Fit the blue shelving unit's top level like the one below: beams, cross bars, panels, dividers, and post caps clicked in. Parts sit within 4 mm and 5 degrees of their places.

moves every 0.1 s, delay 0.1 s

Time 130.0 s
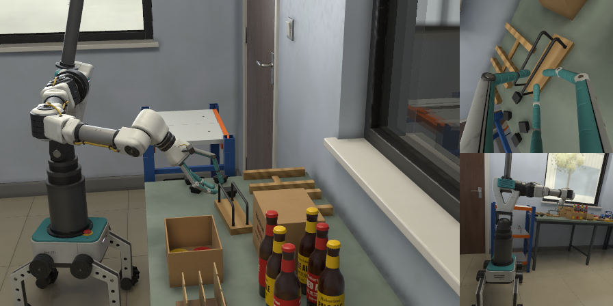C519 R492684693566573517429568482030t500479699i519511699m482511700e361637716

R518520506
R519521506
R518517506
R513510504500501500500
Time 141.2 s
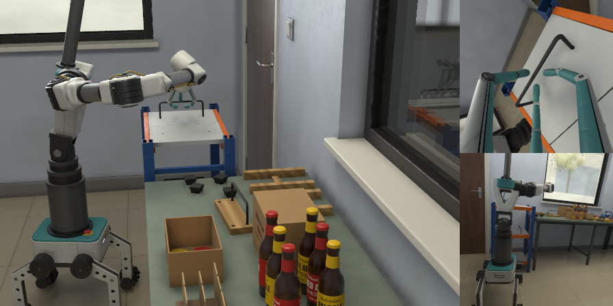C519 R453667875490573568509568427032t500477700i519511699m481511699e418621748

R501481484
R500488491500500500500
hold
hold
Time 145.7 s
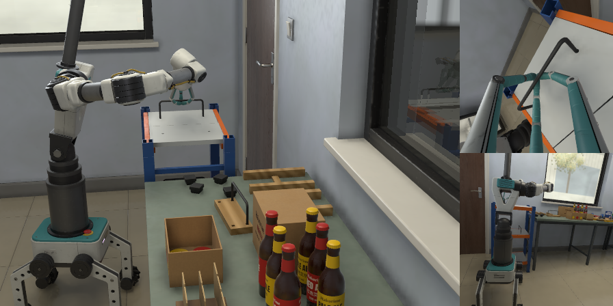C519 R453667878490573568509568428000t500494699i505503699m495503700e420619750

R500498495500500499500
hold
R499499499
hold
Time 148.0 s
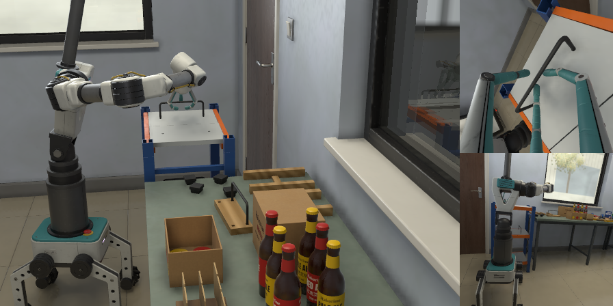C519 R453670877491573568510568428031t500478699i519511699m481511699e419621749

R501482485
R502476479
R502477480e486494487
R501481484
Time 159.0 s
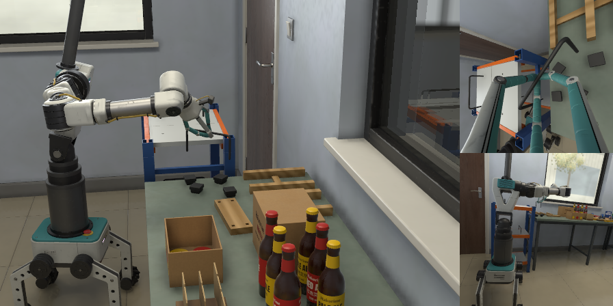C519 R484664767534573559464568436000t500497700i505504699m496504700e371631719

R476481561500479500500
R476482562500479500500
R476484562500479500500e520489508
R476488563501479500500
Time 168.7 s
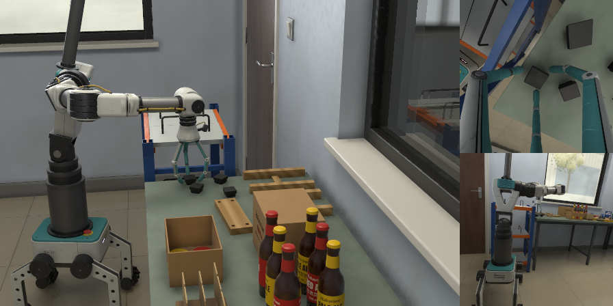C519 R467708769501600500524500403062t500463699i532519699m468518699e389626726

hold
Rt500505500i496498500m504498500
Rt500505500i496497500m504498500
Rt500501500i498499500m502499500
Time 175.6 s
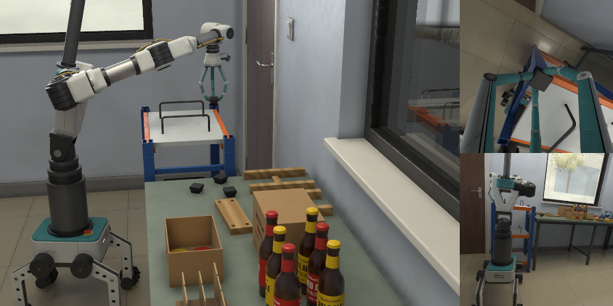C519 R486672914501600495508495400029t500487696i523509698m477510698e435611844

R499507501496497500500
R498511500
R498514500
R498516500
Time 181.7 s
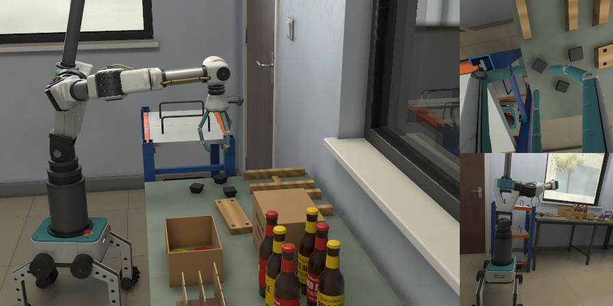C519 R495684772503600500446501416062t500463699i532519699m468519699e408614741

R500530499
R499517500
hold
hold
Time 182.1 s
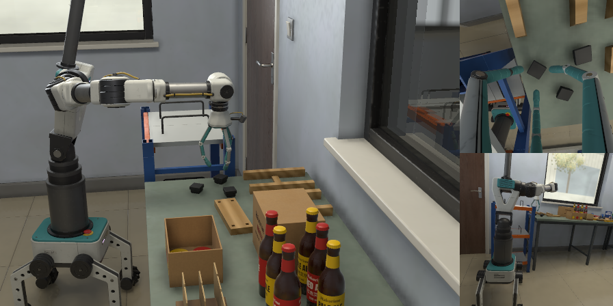C519 R495696770500600500446500416062t500463699i532519699m468519699e410619741

hold
R499506502
R500514501
R500524501500501500500
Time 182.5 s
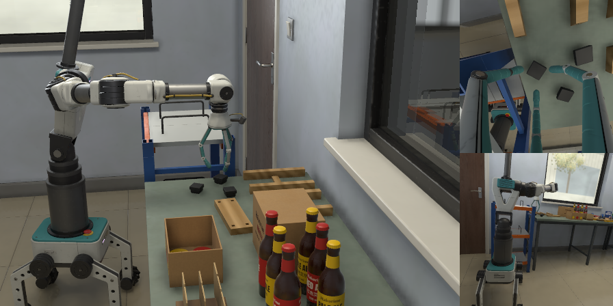C519 R495697770500600500445500416062t500463699i532519699m468519699e410620740

R500528500e503512500
R499525500e502509500
R499517501
hold
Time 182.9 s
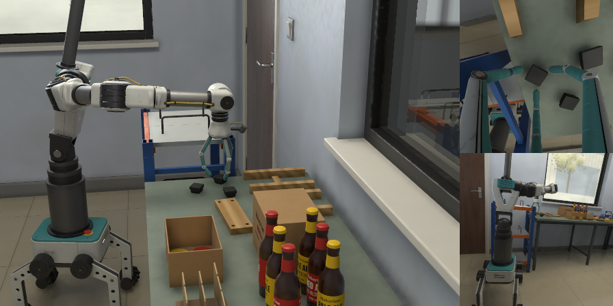C519 R495706770500600500445500417062t500463699i532519699m468519699e411623740

hold
R499500501
Rt500503500i498499500m502499500
Rt500505500i496498500m504498500
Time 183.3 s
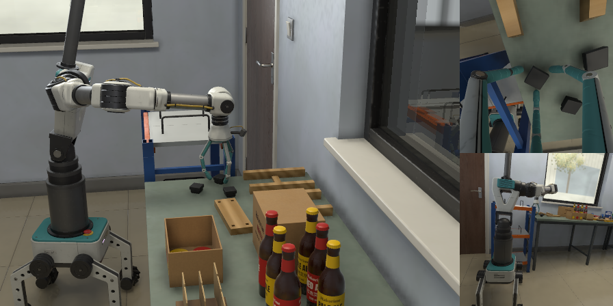C519 R495708770500600500445500417062t500463699i532519699m468519699e411623740

Rt500505500i496498500m504497500
Rt500505500i496497500m504497500
Rt500504500i496497500m504497500
Rt500505499i494496499m507497499
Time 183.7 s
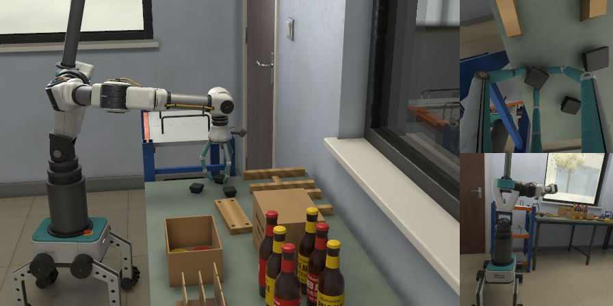C519 R495708770500600500445500417051t500469700i528516700m472516700e411623740

Rt500514496i482490495m518490495
Rt500499500i499500500m501500500
Rt500504499i491497498m508496498
Rt500521494i471485489m529484489
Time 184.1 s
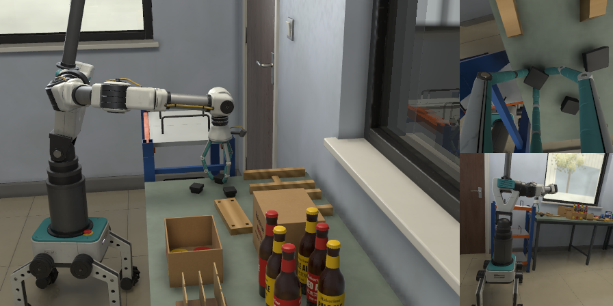C519 R495708770500600500445500417041t500474698i525513699m476513699e411623740

Rt500537486i453474477m547474477
Rt500540483i448471471m553471471
Rt500537484
Rt500528488i446475471m554475470
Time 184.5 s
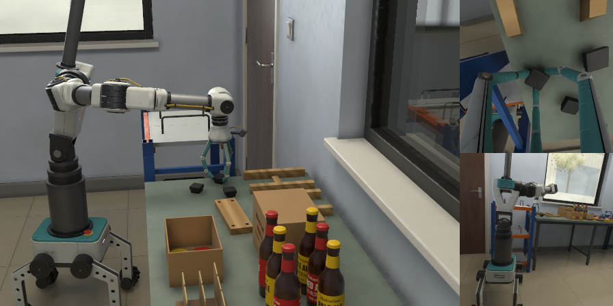C519 R495708770500600500445500417031t500484695i523509698m477509698e411623740

Rt500511497i443481470m554483471
Rt500507500i446485471m555484470
Ri445486470m556485470
Rt500508498m555486471
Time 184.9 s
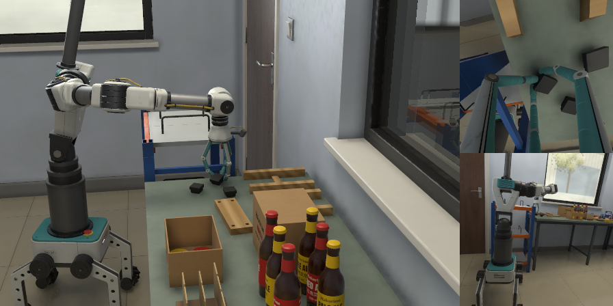C519 R495708770500600500445500417015t500497691i519502696m480503697e411623740

Ri445489472m554488472
R499495501t500507497i446491473
R498491501t500506498i445491473m555488472
R497481503500500498500t500505498i445491472m556489471
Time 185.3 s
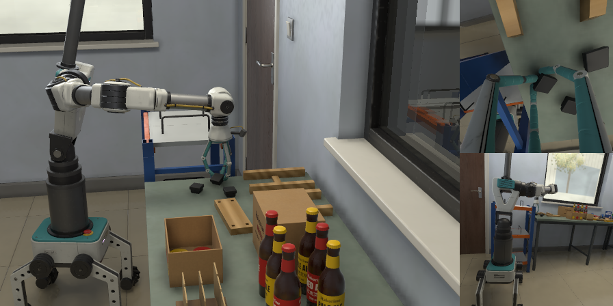C519 R495708770500600500445500417015t500497692i519502696m480503696e411623740

R495469505499499497500t500504498i444492472
R492456510499498495500t500503499i445493473m555490472
R488445515498497492500t500502500i445494473m555491473
R483439521497497488500t500501500i444494473m556492472
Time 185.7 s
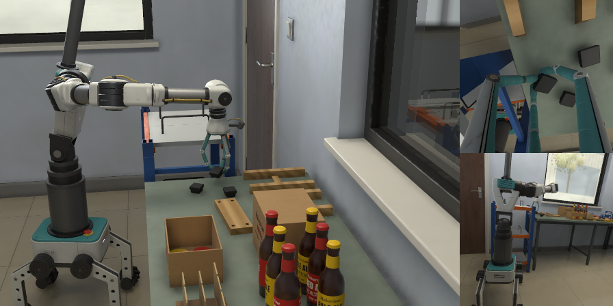C519 R494700771503600499446501416016t500497692i519502696m480503696e409620739

R478438527496496485500t500501500i444495472e473477486
R473441533496495482500t500500499i444495473m556493472e468479485
R469447540496494479500t500500499m556492472e466482484
R464454544496493478500t500501500i444496473
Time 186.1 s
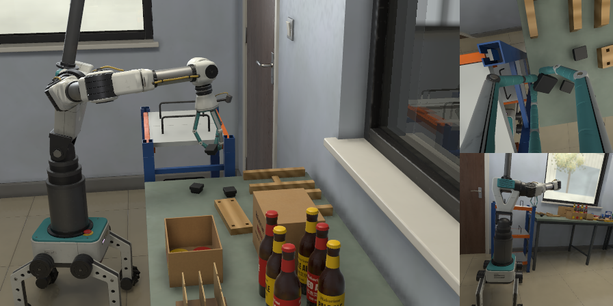C519 R489680779519598496450506414016t500496693i520501696m481505697e399612735

R462460549496492477500t500500501m555490472
R460463551498491480500i443498473m554488472
R461466553499491484500t500517490i460498484m540468476
R462469553501490490500t500526488i465505490m536460475e493485503
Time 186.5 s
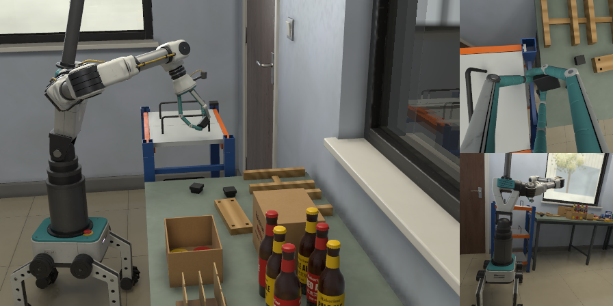C519 R479665794545589494461514409018t500497693i504478684m499520694e390608731

R462471554501490496500t500522490i469507493m539463474
R462476555502490501500t500514494i480513500m537463473
R461480557502490504500i488519504m533458471
R461487558502489507500i488520504m532458471
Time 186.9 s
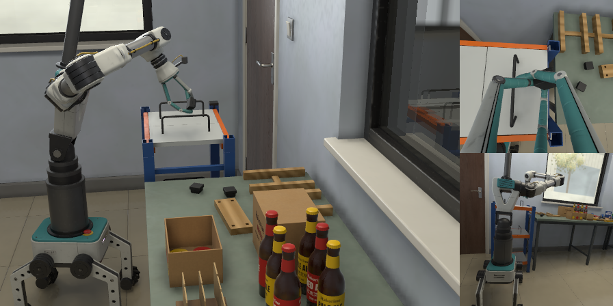C519 R467655813553585501472518406030t500510688i488468678m505519694e390601734

R461491559502489509500m531457471e519479524
R461496559502489511500i486521502e522480528
R462498559501489512500m530457471e524480531
R461499560500489512500i486522502m530456471e527482535
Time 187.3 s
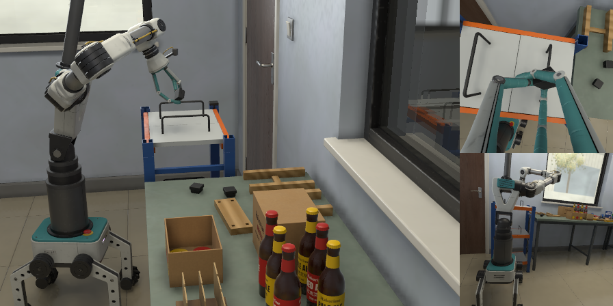C519 R454652832545589508482518403029t500509688i489467679m505518694e396593742

R462499560499489512500i486523502e528482539
R461499561499489512500t499512494m529456471e529484543
R461498561498489512500t499512494i486524503m529455471e529485547
R461501560498489511500t499512494i486525504e527486552
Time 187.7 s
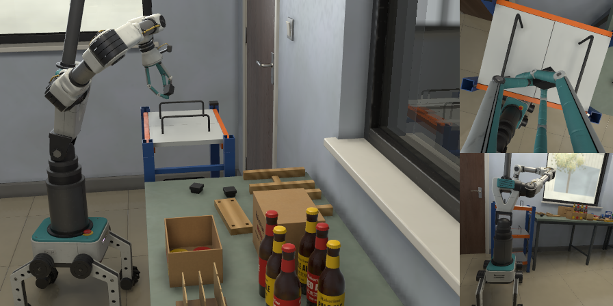C519 R440652853530594512492515401029t500509688i489467679m504517694e406585757

R462503560497489511500t499512494e526488555
R462509559496490510500t499512493i486526503
R463516558495490510500t499512493m529454470
R465522557494491509500t499512493i486527503
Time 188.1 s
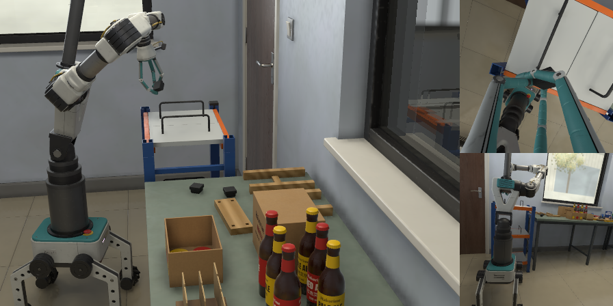C519 R427654873517598512503511401028t500509689i489467680m504517694e415580776

R466527555493491509500t499512494i486528505
R470529548493492508500t499512494i487529505m529453470e518506565
R475528539493493506500t499512493m529453469
R482523527495495504500t499512493m529452468
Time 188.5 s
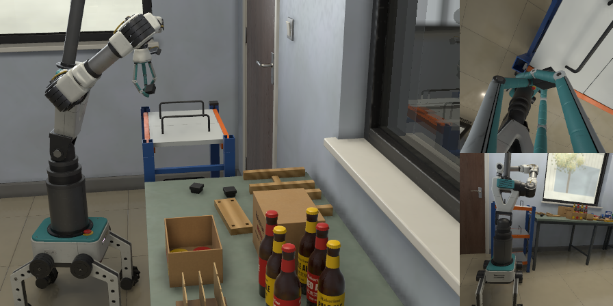C519 R415662891505600504513504401028t500510689i490467680m504517694e423580801

R489516516t499512493i485530504
R495510507t499512493
Rt499512493i486531504
Rt499512494i486532505m529452468
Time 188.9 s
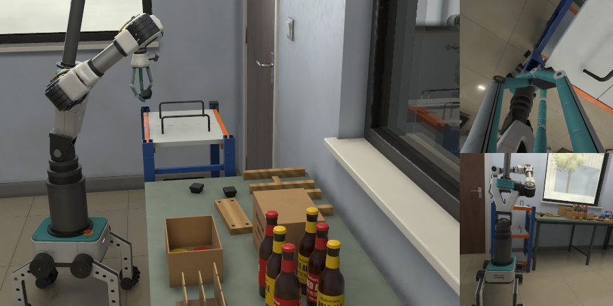C519 R410669898501600500517500401028t500509688i491467680m504517694e425582812

Rt499512493m529451467
Rt499512494i485532505
Rt499512493i483532503m530452466
R499499501500500501500t499512493i480531501m531453466
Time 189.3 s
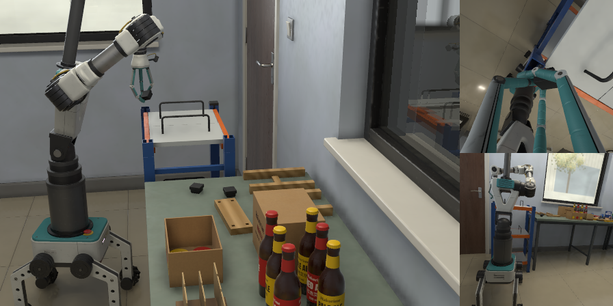C519 R410670898501600500517500401025t500509689i494468682m503515694e425582811

R499500501499500503500t499512493
R500502502498500505500t499512493i477530500
R501503503496500507500t499512493i477531500
R501504503496500509500t499513493
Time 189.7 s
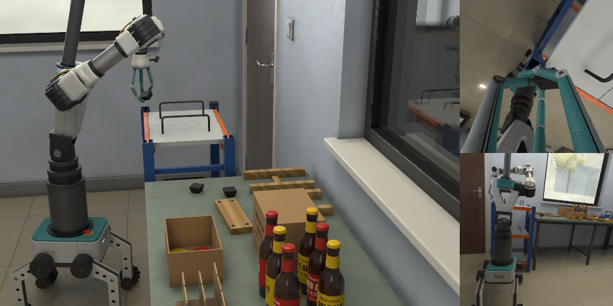C519 R410670897499600500517500401023t500508689i496468683m502513694e426583812

R501504503495500510500t499513493i477532500m532456466
R501505503496501509500t499513493
R501507502497501507500t499512494m532457467
R500510502t499512494i477533501
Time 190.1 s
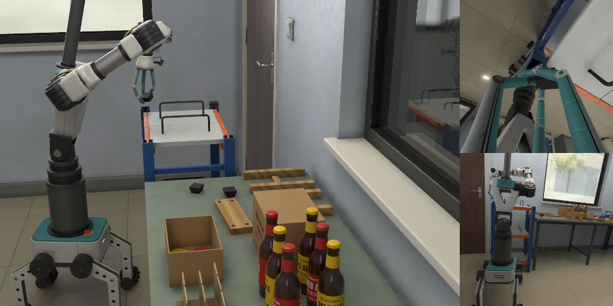C519 R410671898488599495517497402022t500508689i496468682m503512694e430588814

R499513501t499512494
R499515501t499512494m533457466
R498516501t499512494i476534500
R499516501t499512494i475534500
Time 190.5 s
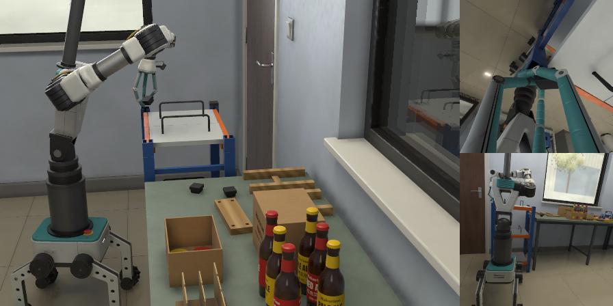C519 R410675898484599494516496401022t500507690i496468682m503512694e432591815

R499516500t499512494
R500517501t499512494i474536500m530460471
R502517502t500520490i467514491m533468478e503506502
Rt500521490i468516492
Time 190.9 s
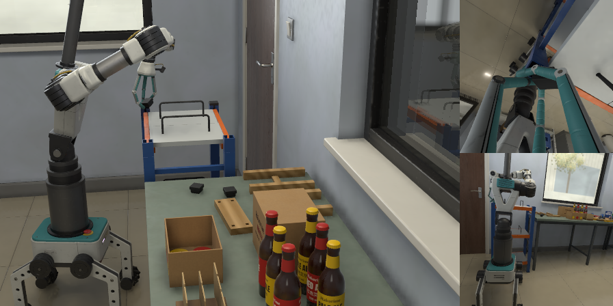C519 R409678898484599494516496401024t500507690i497464681m505510690e432593816

Ri473518495
Rt500520490i480520500m532465479
hold
R506515499500499500500t500520489i480520500m532463479
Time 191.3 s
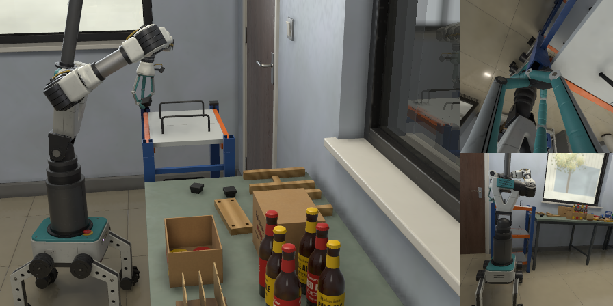C519 R409678898485599493516496401034t500511690i485460675m508514689e432592817

hold
Ri479520499
R506513499
R507509499i479520498
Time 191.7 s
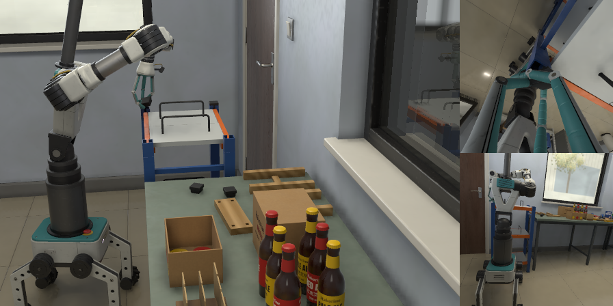C519 R409678898485599493517495401034t500511690i485460676m508514689e432592817

R507505500t500521489m533463478
R507501500m532462478
R501494502t500509494i493517504m522468481
Rt500484505i513528517m500481495
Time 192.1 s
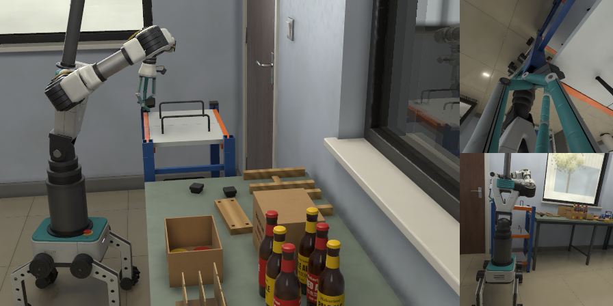C519 R411680898485599493517495402050t500519687i477458671m521516690e432593816

R498496502t500460511i541543526m469499507
Rt500451512i548548526m454508509
Rt500463507i541539513m457512506
Rm465503503
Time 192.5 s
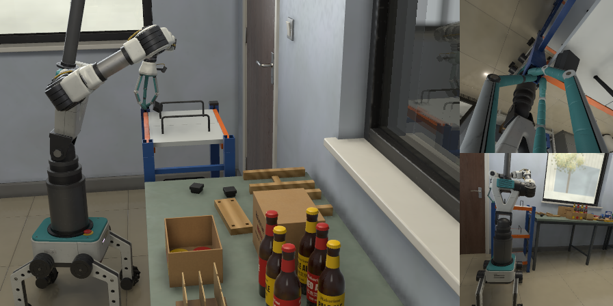C519 R411678898485599493517496402019t500483697i512493695m496516696e432592816

Rt500482503i522521504m490496501
Rt500479504i524523504m502495500
Rt500476504i527526504
Rt500473505i530529504
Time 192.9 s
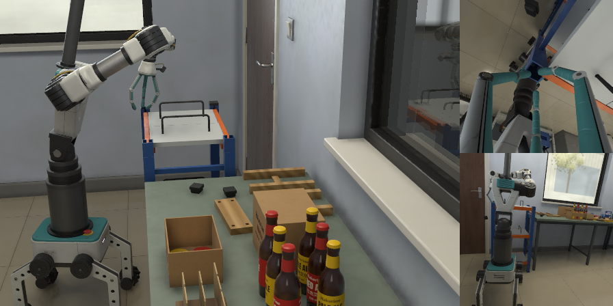C519 R410677898484598494517496402037t500480696i517501696m467518700e432592816

Rt500470504i532532503
Rt500467505i535534503
R503501502t500464504i537537502
Rt500464505i540540502
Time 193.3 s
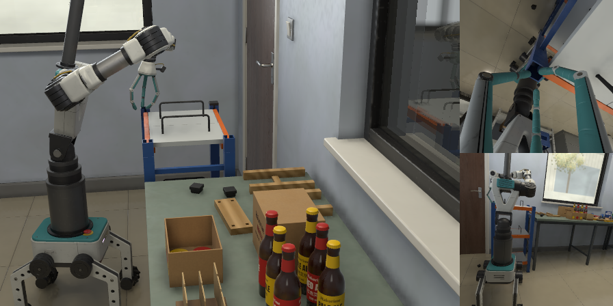C519 R410677898483598494518497402036t500480696i518502696m469518699e432592816

Ri541541502
Ri541543502
Ri541544502
Ri542546502
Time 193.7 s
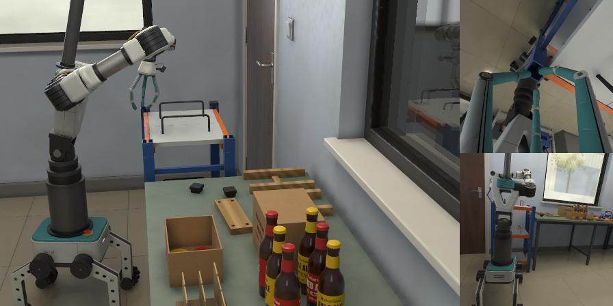C519 R410677898483598494518497402036t500480696i518502696m469518699e432593816

Ri542547501
Ri542548501
Ri541549501
Ri541550501
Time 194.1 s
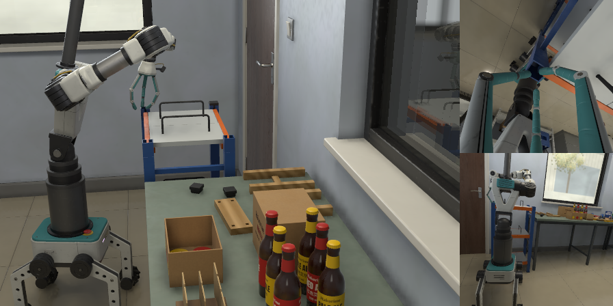C519 R410677898483598494518497402036t500481696i518502697m469518699e432592816

Ri540550501
Ri539551501
Ri539552501
Ri538553500
Ri538554500
Ri537555500
Ri537556500
Ri536556500
Ri536557499
Ri535558499
Ri535559499
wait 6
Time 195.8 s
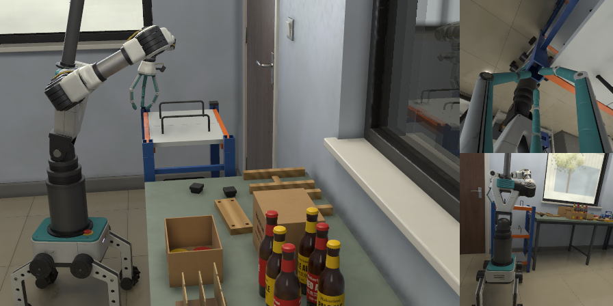C519 R410677898483598494518497402036t500481696i518503697m469518699e432592816

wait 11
R504497500
R504489500
R506482503
R509477508
R507485508t500508500i498501502m504497500
R503491508t500507498i505476501m509495500
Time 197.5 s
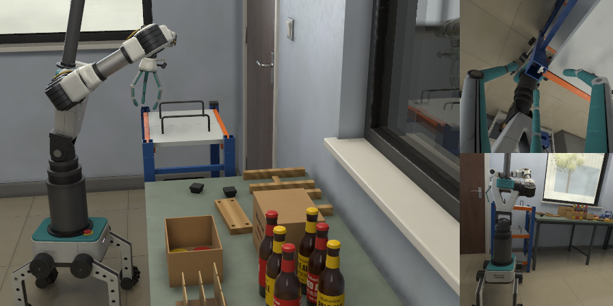C519 R412673899484599494518497402096t500446701i548557698m469518699e431591816

Rt500505498i506480500m510494500
Rt500503499i506493498m510495500
Rt500512500i492492500m504498500
Rt500512500i490493500m503498500
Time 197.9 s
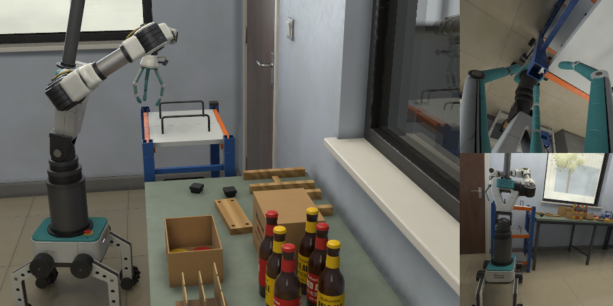C519 R413671901484599493517496402068t500459700i549529699m481511699e431590818

Rt500512500i490494500
Rt500512500i490494500
Rt500505500i490494500
Rt500505500i490494500
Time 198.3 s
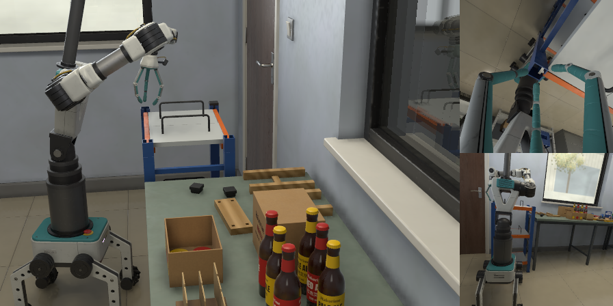C519 R413671901485599493517496402043t500476700i535520699m483509699e431590818

Ri490494500
Ri490494500
Rt500507498i492496498m508495498
Rt500521492i477487490m526485489
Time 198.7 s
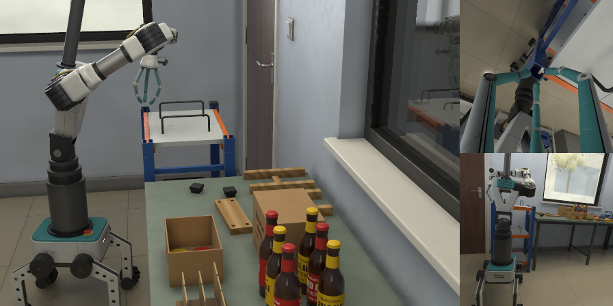C519 R413671901485599493517496402029t500481700i522512700m483509699e431590818

R499501501t500498501i498499501m498501501
R499505501t500490503i504502504
R498507500
R498507500
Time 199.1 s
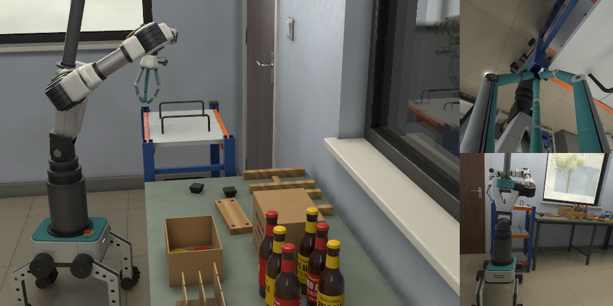C519 R413671901485599493517496402018t500484699i514508699m488507699e431590818

R498507500m499501500
R498508501
R497510501
R497511500
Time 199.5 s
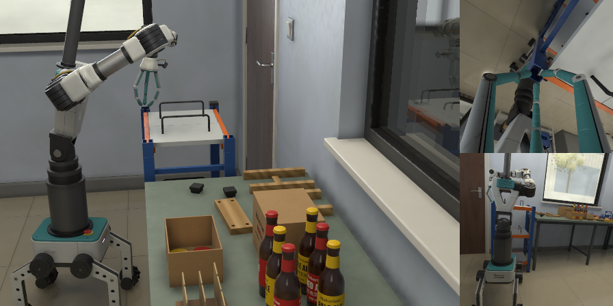C519 R412674900485599493517496402024t500481699i516509700m484509700e432591818

R497509500
Ri502501500
Rt500499501i503501501
Ri504501501
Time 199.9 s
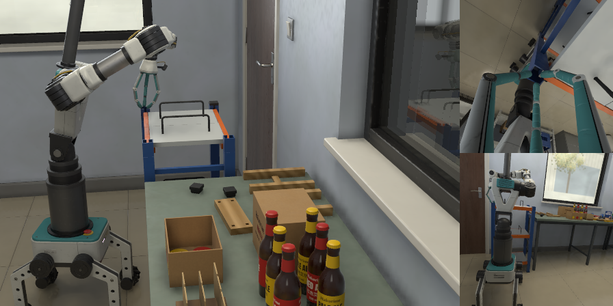C519 R412676901485599494517496401023t500482698i514509699m484509700e432592818

Ri505501501
hold
R499505500t500498502i506501502
R499507500t500497502e501501500
R498510499i507500502e501503503
Rt500496502i507500502e501503503
Ri508500502
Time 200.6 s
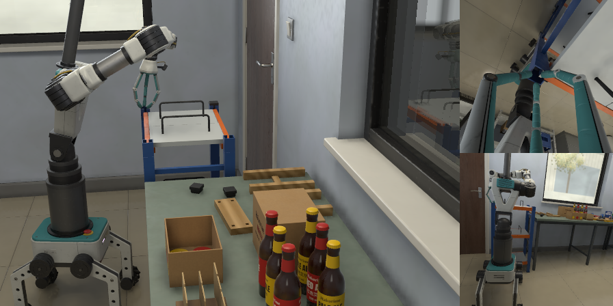C519 R412676901485599495516497401022t500483699i514510699m484509700e432592817

Rt500495502
Ri509500502
hold
Rt500494503i510500503
R498512499
R498514499i511500503
R498516499t500493503
